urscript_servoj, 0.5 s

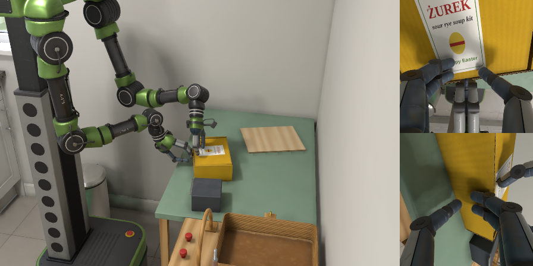R joints -42 -3 99 -10 -82 37, 494 35 847, 83 7 -55, 55 5 84, 13, tips 0 -16 146, 12 15 147, -12 15 147. L joints -14 13 95 37 -91 109, 543 39 895, 9 0 -100, 0 -100 0, 37, tips 0 27 145, 12 -26 146, -12 -27 147. Torso joints 666. Base. Camera 885 -1588 1905, -18 85 -49, 98 21 1
servoj([-0.7390, -0.0601, 1.7331, -0.1776, -1.4389, 0.6517]) # right
rq_move(228) # right
set_thumb([0.000, -0.016, 0.146]) # right
set_index([0.012, 0.015, 0.147]) # right
set_middle([-0.012, 0.015, 0.147]) # right
servoj([-0.2482, 0.2189, 1.6616, 0.6491, -1.5925, 1.8950]) # left
rq_move(181) # left
set_thumb([0.000, 0.027, 0.145]) # left
set_index([0.012, -0.026, 0.146]) # left
set_middle([-0.012, -0.027, 0.147]) # left
set_torso([0.666])
set_base([0.000, 0.000, 0.0000])

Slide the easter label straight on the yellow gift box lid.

servoj([-0.7561, -0.1484, 1.8961, -0.1724, -1.5058, 0.6782]) # right
rq_move(193) # right
set_thumb([0.000, -0.024, 0.146]) # right
set_index([0.012, 0.027, 0.147]) # right
set_middle([-0.012, 0.023, 0.147]) # right
servoj([-0.2197, 0.1956, 1.8170, 0.6558, -1.6846, 1.9230]) # left
rq_move(174) # left
set_thumb([0.000, 0.030, 0.145]) # left
set_index([0.012, -0.029, 0.146]) # left
set_middle([-0.012, -0.029, 0.147]) # left
set_base([0.000, 0.000, -0.0002])
